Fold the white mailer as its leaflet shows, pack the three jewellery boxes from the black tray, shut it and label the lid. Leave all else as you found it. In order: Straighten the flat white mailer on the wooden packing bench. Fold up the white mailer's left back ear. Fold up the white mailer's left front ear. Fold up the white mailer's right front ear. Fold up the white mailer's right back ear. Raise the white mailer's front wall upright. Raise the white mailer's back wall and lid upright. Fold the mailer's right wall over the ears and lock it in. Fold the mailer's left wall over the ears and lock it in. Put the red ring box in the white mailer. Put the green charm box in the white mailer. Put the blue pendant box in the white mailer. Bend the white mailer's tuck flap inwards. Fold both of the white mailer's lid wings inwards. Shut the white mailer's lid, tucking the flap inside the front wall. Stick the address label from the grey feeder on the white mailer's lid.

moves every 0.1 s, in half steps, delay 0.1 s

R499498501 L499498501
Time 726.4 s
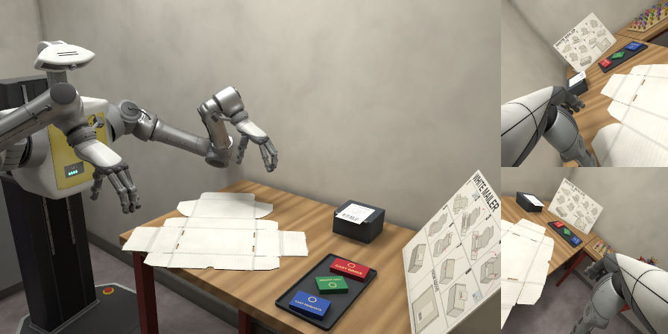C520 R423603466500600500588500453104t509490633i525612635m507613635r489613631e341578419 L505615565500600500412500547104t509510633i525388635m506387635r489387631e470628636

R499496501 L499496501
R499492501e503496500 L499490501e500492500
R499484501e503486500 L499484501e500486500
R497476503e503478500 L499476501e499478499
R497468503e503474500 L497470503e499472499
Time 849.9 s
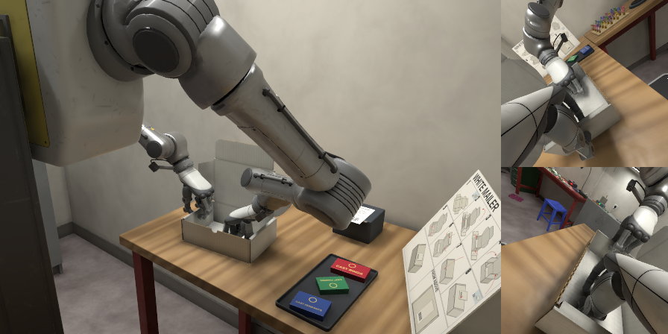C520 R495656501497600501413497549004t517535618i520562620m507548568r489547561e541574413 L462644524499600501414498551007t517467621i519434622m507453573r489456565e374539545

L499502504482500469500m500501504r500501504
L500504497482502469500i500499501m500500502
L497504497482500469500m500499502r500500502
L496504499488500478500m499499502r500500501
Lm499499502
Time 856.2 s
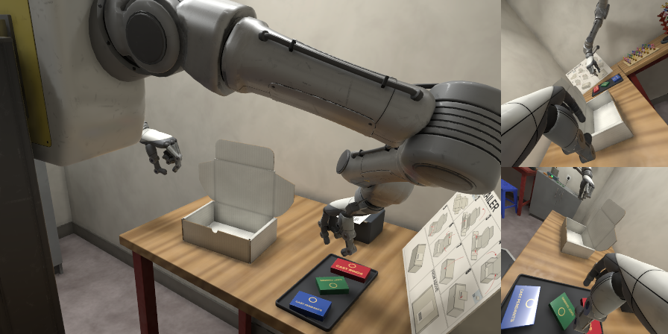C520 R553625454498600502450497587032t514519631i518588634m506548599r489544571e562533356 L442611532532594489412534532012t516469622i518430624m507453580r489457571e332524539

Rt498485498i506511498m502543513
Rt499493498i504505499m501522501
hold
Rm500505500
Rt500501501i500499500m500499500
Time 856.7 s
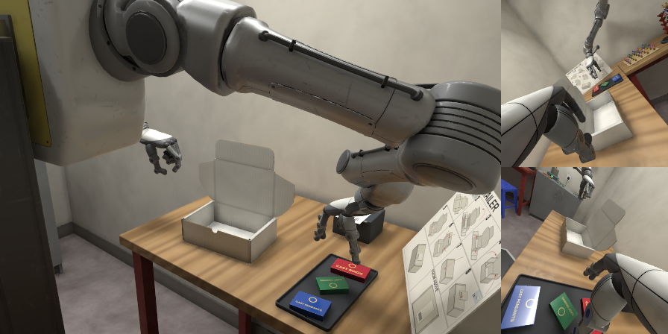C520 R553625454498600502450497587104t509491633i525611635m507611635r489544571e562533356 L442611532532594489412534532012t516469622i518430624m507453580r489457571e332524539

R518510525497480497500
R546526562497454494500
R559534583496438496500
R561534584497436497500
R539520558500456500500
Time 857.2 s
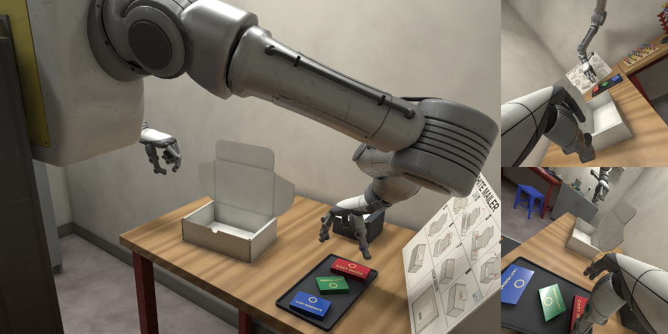C520 R562631464500600500427500569102t509492633i525610635m507610635r489544571e564541374 L442611532532594489412534532012t516469622i518430624m507453580r489457571e333524539

R511506521500482500500
L496496493500500500500
hold
hold
R500526503
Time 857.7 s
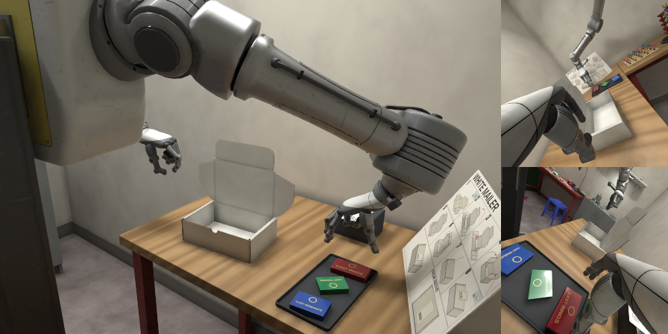C520 R567633472500600500415500553102t509492634i525610635m507610635r489544571e564546387 L442611532532594489412534532012t516469622i518430624m507453580r489457571e332523539

R500562503
R499576501
R499570499
R497544497
R497516497
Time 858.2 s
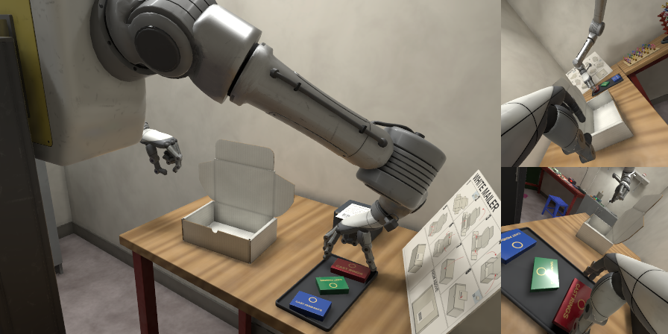C520 R567649472500600500415500553102t509492634i525610635m507610635r489544571e559555393 L442611532532594489412534532012t516469622i518430624m507453580r489457571e332523539

hold
hold
hold
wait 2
R501498499
Rt500500499
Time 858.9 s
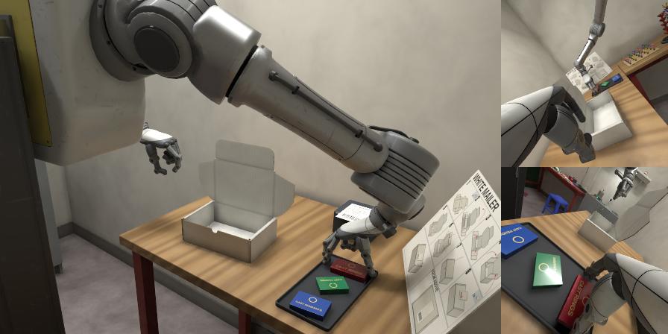C520 R567651472500600500415500553102t509492633i525610635m507610635r489544571e559557394 L442611532532594489412534532012t516469622i518430624m507453580r489457571e332524539

hold
Rt500497498
Rt500502500
Rt500499500i500497500m500498500
Rt500503501i500494500m500495500
Rt500503501
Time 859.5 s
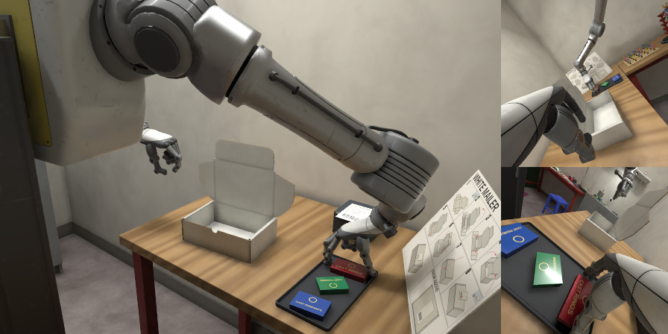C520 R567651472500600500415500553101t509491632i525608635m506609635r489544571e559557394 L442611532532594489412534532012t516469622i518430624m507453580r489457571e332524539

Ri501495500m500495500
Ri501495500m500495500
Ri500495500m500495500
Rt499496499i500495500m500495500
Ri500495500m500495500
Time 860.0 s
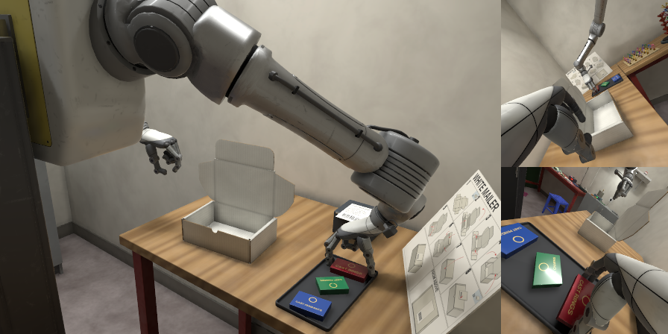C520 R567651472500600500415501553090t509494634i526599635m506601635r489544571e559556394 L442611532532594489412534532012t516469622i518430624m507453580r489457571e332523539

R499500499i500495500m500495500
Ri500495500m500495500
Ri500499500m500495500
Rm500499500
Rt500508502i500498500m500499500
Rt500513503i499495500m500497500r500500497
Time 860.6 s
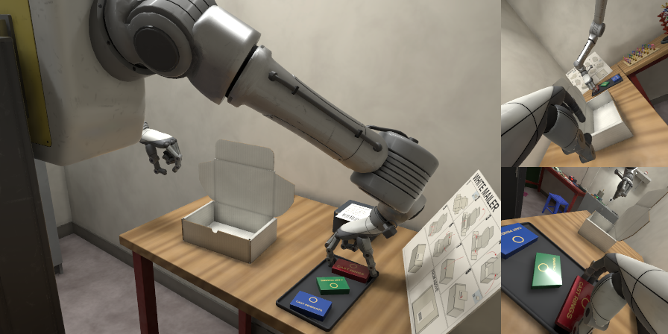C520 R567651472500600500415500553088t509490633i526595635m506595635r489544571e559557394 L442611532532594489412534532012t516469622i518430624m507453580r489457571e332524539

Rt500516503i499492500m500494499
Rt500515503m500493499r500500497
Rt500514502r500500497
Rt500514502r500500497
Rt500514502r500500497
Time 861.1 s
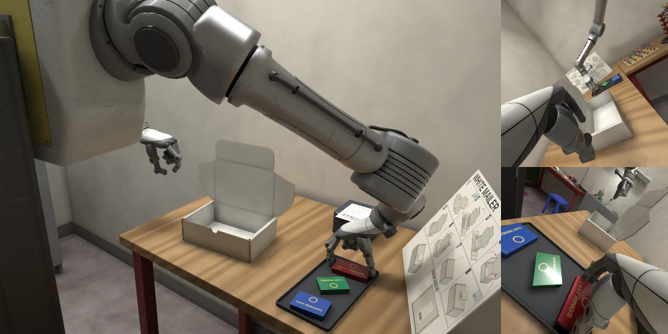C520 R567651472500600500415501553086t509492634i525594635m506595635r489544566e559557394 L442611532532594489412534532012t516469622i518430624m507453580r489457571e332524539

Rt500514502r500501497
Rt500514502r500501497
R499492499t499514502i500493500r500501497
R497470497t499514503
R499444499t499514502r500501498
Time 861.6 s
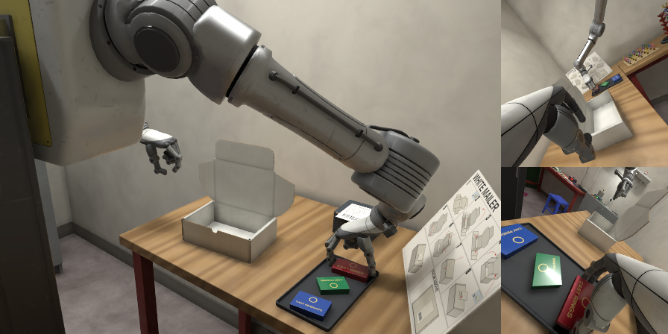C520 R567650472500600500415500553085t509493633i526594635m506595635r489545562e559556394 L442611532532594489412534532012t516469622i518430624m507453580r489457571e332524539

R499418499t499514502
R490406502t499514502r500502499e526448478
R465414511500498500500t499514502
R437436523t499514502
R418466532t499514502
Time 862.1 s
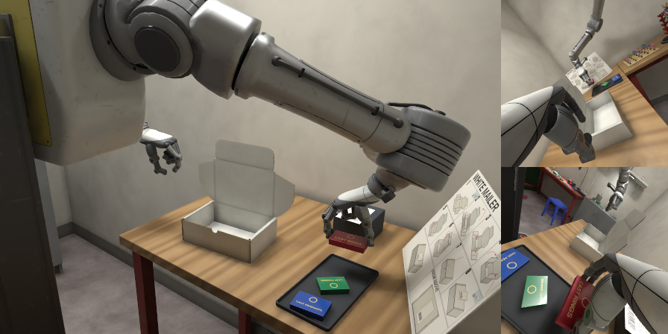C520 R560627475501600500415501552085t509493633i526594635m507595635r489547560e565544386 L442611532532594489412534532012t516469622i518430624m507453580r489457571e332524539

R409488535t499514502
R403498536500498503500t499514502
R402500537t499514502
R403500536t499514503
R402500537501498499500t499514503
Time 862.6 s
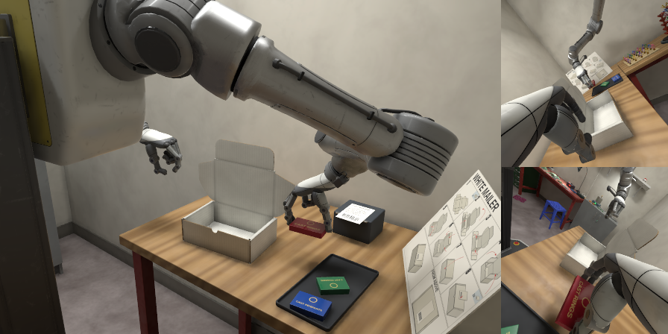C520 R534626486500600499414501552085t509492633i526594635m507595635r489547560e562550392 L442611532532594489412534532012t516469622i518430624m507453580r489457571e333523539

R404500538t499514502e483528544
R406500541501498501500t499514502
R409500547t499514502
R414500554t499514502
R420502562t499514502
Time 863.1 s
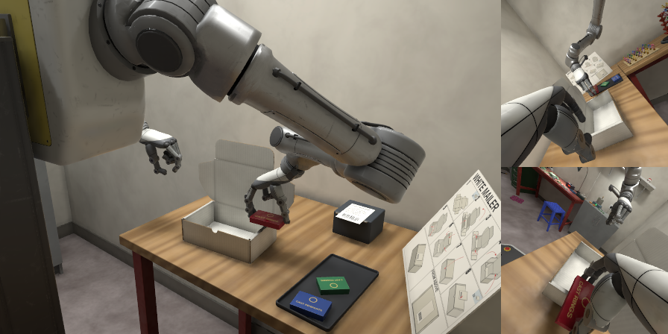C520 R511627497500600499414501550085t509493634i526594635m507595635r489547560e558557403 L442611532532594489412534532012t516469622i518430624m507453580r489457571e333523539

R430510566t499514502
R441528560t499514502
R456550549t499514502
R477576525t499514502
R494588503t499514502
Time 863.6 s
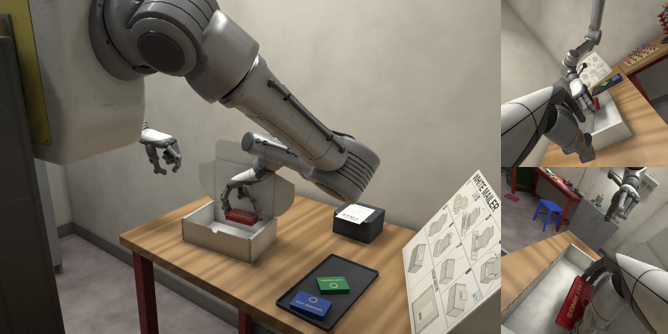C520 R495636513500600499414501550085t509493633i526594635m507595635r489547560e546566421 L442611533532594489412534532012t516469622i518430624m507453580r489457571e333523539

R503576494t499514502
R504554493t499514502
R503526497t499514502
R503506497t499514503
Rt499514503
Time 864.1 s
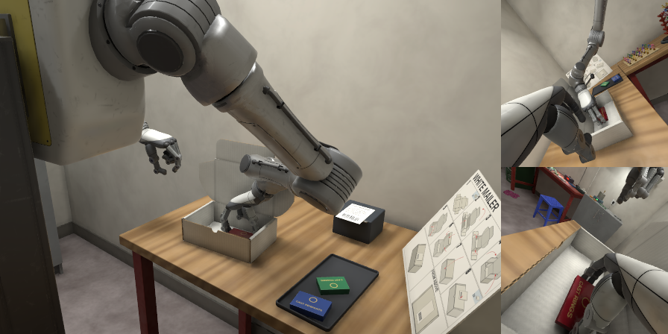C520 R495651513500600500414500550085t509492633i526594635m507595635r489547560e539572423 L442611532532594489412534532012t516469622i518430624m507453580r489457571e332523539

Rt499514502
Rt499514502
Rt499514502
Rt499514502
R501498496t499514502
Rt499514502
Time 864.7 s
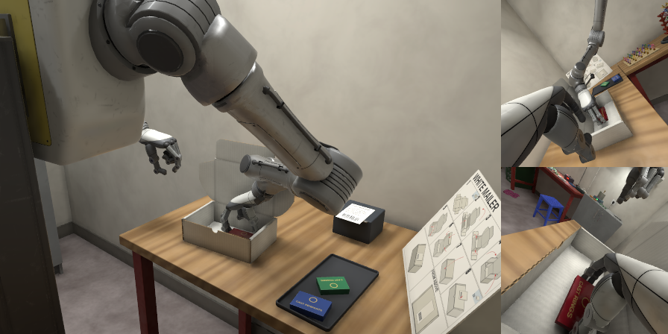C520 R496651513500600500414500550085t509493633i526594635m507595635r489547560e539572423 L442611532532594489412534532012t516469622i518430624m507453580r489457571e332523539

Rt498513502
Rt498513502
Rt499512502i499494500m500495499
Rt499505501i500497500m500498500
Rt500499500i500501500m500500501
Rm500501500
Ri500501500
Rt500500501i500501500m500501499
Rt500499500i500502500m500502500
Rt500498499i500506500m500506500r500499502
Rt500499500i500510500m500511500r500498505
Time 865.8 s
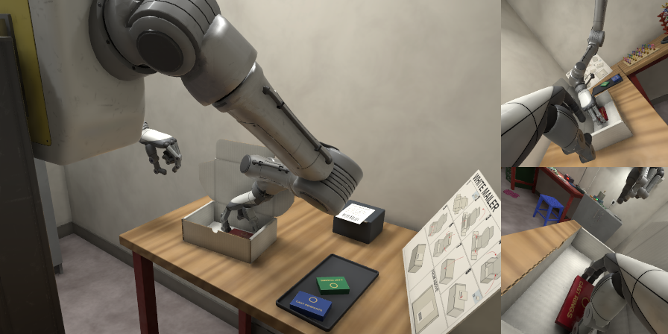C520 R496651513500600500414500550091t509490633i526597635m507597635r489547560e539572423 L442611532532594489412534532012t516469622i518430624m507453580r489457571e332523539

Ri499508501m500511500r500499506
Rt500501500i499507500r500499506
Ri500504500r500499505
Rr500498504
Rr500499503
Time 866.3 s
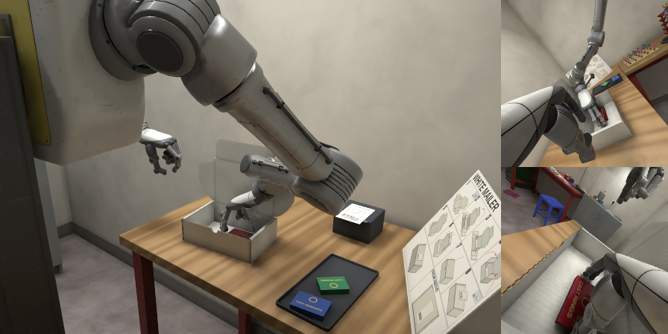C520 R496651513500600500414500550103t509490633i525609636m507609635r489545568e539572423 L442611532532594489412534532012t516469622i518430624m507453580r489457571e332523539

Rt500501501
R500480497
R500452497t500502501
R500422497
R500398494500498500500
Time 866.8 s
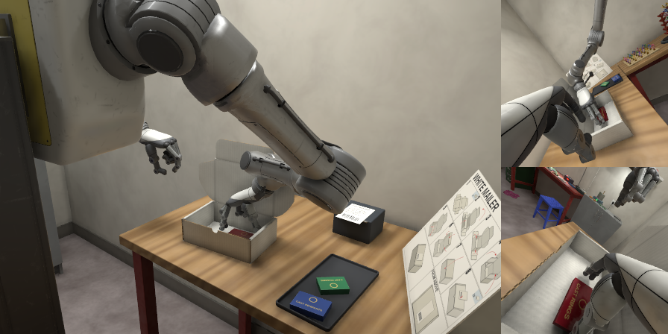C520 R496646513500600500414500551102t509491633i526610636m507609635r489544571e541571422 L442611532532594489412534532012t516469622i518430624m507453580r489457571e332523539

R513410466500494500500t500501500
R529442428500488500500
R544470404499482501500
R553486396499478501500
R563496400499476501500
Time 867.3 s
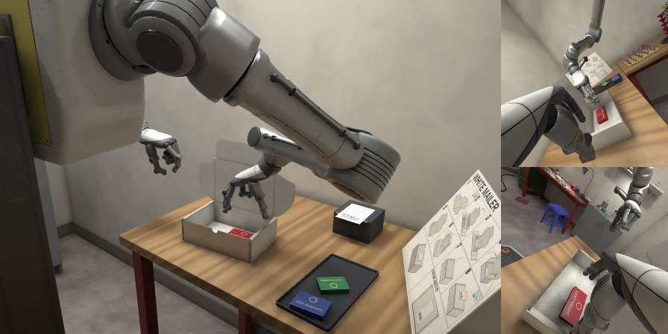C520 R501627500501600501410501543101t509493634i526610636m507610635r489544571e554561411 L442611532532594488412534532012t516469622i518430624m507453580r489457571e332524539

R575498409499476501500
R585498418497474500500
R591500426497472500500
R597500432497472500500
R597498432497472500500
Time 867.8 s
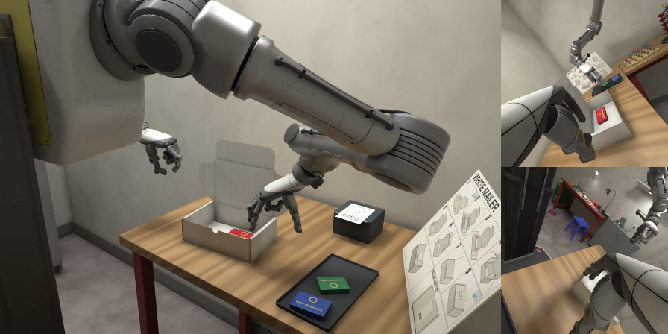C520 R522626477501600501402501520101t509493634i526610636m507610635r489544571e563548393 L442611532532594489412534532012t516469622i518430624m507453580r489457571e332524539

R597498432499472501500
R596500433499472501500
R583520441499474499500
R566546453499480499500
R539544471499488499500
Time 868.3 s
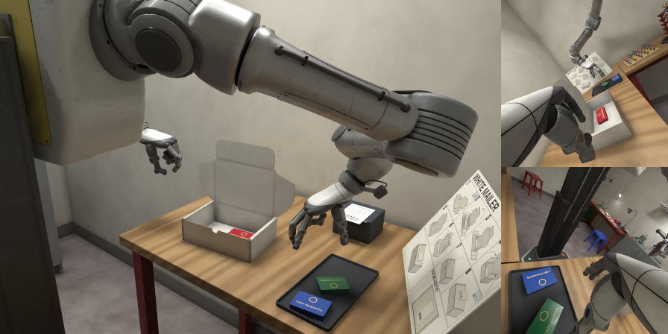C520 R549629458500600501400500493101t509493634i526610636m507610635r489544571e566541386 L442611532532594489412534532012t516469622i518430624m507453580r489457571e333523539

R514520488
hold
hold
hold
hold
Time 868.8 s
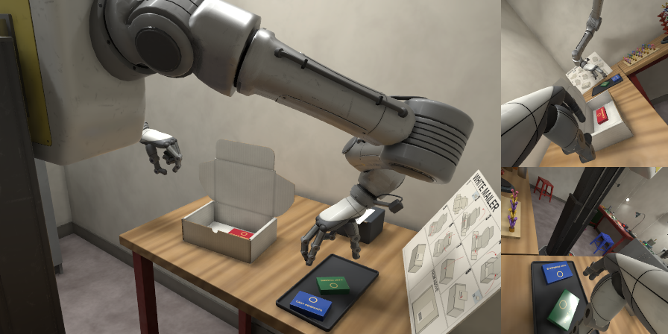C520 R553634456500600500401500489101t509493634i526610636m507610635r489544571e566542386 L442611532532594489412534532012t516469622i518430624m507453580r489457571e333523539

hold
R499500501
hold
hold
R498512496500502500500t500501500m500499500
R498524496500504500500t501505500i500496500m500496500
